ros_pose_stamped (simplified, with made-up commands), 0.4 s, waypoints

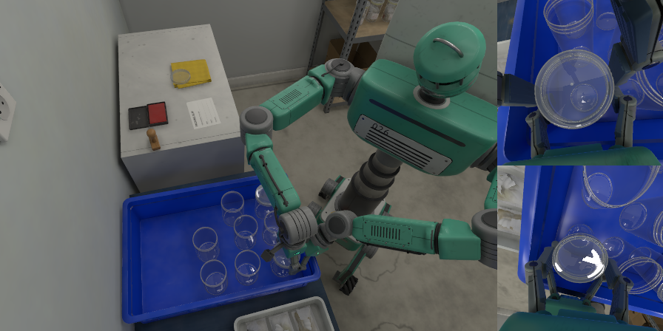R 580 -100 137, 0 0 -100, -53 -85 0, 80. L 573 -97 95, 53 -38 -76, -58 -82 0, 83. Base. Camera 896 -27 1044, -45 -33 -83, -61 79 2
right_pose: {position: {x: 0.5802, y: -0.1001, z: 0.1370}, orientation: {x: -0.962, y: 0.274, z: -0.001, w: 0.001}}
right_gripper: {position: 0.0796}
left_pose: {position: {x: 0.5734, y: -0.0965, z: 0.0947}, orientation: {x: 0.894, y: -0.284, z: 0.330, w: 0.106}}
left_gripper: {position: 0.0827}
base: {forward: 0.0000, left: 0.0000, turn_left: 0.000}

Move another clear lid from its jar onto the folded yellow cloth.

right_pose: {position: {x: 0.5802, y: -0.0998, z: 0.1247}, orientation: {x: -0.978, y: 0.211, z: -0.002, w: 0.002}}
right_gripper: {position: 0.0653}
left_pose: {position: {x: 0.5293, y: -0.0651, z: 0.1474}, orientation: {x: 0.894, y: -0.284, z: 0.330, w: 0.106}}
base: {forward: 0.0000, left: 0.0002, turn_left: 0.000}
